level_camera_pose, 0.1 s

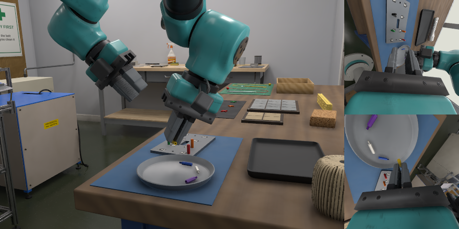R 0 159 540, -45 89 5, -88 -43 -22, 5. L -83 89 648, 68 73 -8, 66 -66 -37, 22. Camera 224, 0 22 98, 100 2 0
R500540385455589505412457478005 L479522412568573492566434463022

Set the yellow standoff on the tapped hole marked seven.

R502540386452587510415451516000
